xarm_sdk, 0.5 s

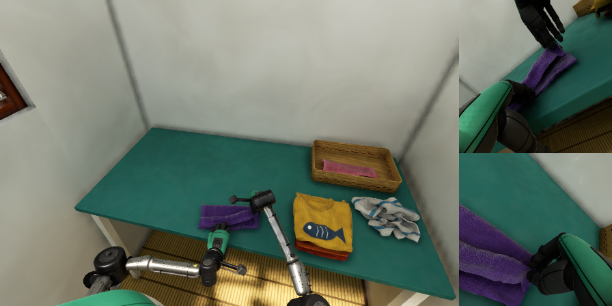R 737 -80 857, -1 3 -100, 97 26 0, 0, tips 16 41 124, 22 56 126, 4 55 125, -12 50 122, -27 52 109. L 607 6 790, 44 6 -90, -89 -12 -44, 96, tips 15 11 123, 21 -105 124, 4 -105 125, -13 -105 122, -28 -103 103. Base. Camera 141 -189 1651, 74 25 -62, 30 -95 -4
right.set_servo_cartesian([737.2, -79.8, 856.8, -179.8, -1.7, 104.9])
right.set_gripper_position(0)
right.move_thumb(15.9, 41.3, 123.6)
right.move_index(22.1, 56.4, 125.8)
right.move_middle(3.8, 55.3, 125.0)
right.move_ring(-12.4, 50.1, 121.9)
right.move_little(-27.2, 52.0, 109.3)
left.set_servo_cartesian([606.8, 5.5, 789.7, -153.8, -0.2, -82.4])
left.set_gripper_position(850)
left.move_thumb(14.6, 10.7, 123.3)
left.move_index(21.1, -104.8, 124.3)
left.move_middle(3.7, -104.6, 125.0)
left.move_ring(-12.7, -104.5, 122.0)
left.move_little(-27.9, -103.2, 102.9)
base.move(0.0, 0.0, 0.0)

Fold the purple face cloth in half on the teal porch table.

right.set_servo_cartesian([723.2, -84.4, 841.4, -179.6, -1.7, 104.9])
right.move_thumb(18.0, 66.8, 111.6)
right.move_index(19.9, 39.9, 118.8)
right.move_middle(4.6, 47.7, 121.8)
right.move_ring(-12.5, 49.2, 121.9)
right.move_little(-27.2, 50.9, 109.3)
left.set_servo_cartesian([606.7, 5.7, 786.0, -154.6, -0.2, -82.4])
left.move_thumb(14.6, 10.8, 123.2)
left.move_index(21.2, -103.3, 124.9)
left.move_middle(3.8, -99.1, 126.0)
left.move_ring(-12.7, -104.2, 122.0)
left.move_little(-27.6, -103.0, 102.6)
